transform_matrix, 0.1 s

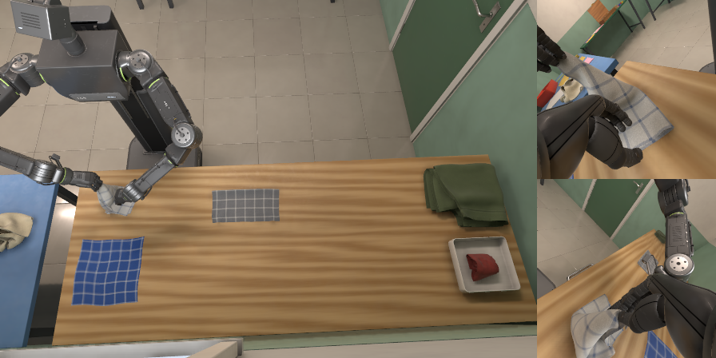R 431 -33 946, 0 0 -100, -9 100 0, 0, tips 13 39 103, 17 47 105, 3 47 104, -11 42 102, -23 45 92. L 455 59 818, 1 2 -100, 24 97 2, 34, tips 12 -16 104, 18 -63 106, 3 -63 105, -10 -64 102, -23 -65 92. Base. Camera 967 634 2217, -38 2 -92, 4 100 0
right matrix: -0.996 -0.087 0.001 0.431 -0.087 0.996 -0.003 -0.033 -0.001 -0.003 -1.000 0.946; gripper: 0.000; thumb: 0.013 0.039 0.103; index: 0.017 0.047 0.105; middle: 0.003 0.047 0.104; ring: -0.011 0.042 0.102; little: -0.023 0.045 0.092
left matrix: -0.972 0.236 0.007 0.455 0.236 0.972 0.015 0.059 -0.003 0.016 -1.000 0.818; gripper: 0.034; thumb: 0.012 -0.016 0.104; index: 0.018 -0.063 0.106; middle: 0.003 -0.063 0.105; ring: -0.010 -0.064 0.102; little: -0.023 -0.065 0.092
base: 0.000 0.000 0.000

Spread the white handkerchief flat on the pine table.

right matrix: -0.996 -0.087 0.001 0.431 -0.087 0.996 -0.003 -0.033 0.000 -0.003 -1.000 0.946; thumb: 0.015 0.050 0.097; index: 0.017 0.039 0.102; middle: 0.004 0.044 0.103
left matrix: -0.957 0.290 0.009 0.455 0.290 0.957 0.025 0.053 -0.001 0.026 -1.000 0.801; thumb: 0.012 -0.017 0.104; index: 0.018 -0.063 0.105
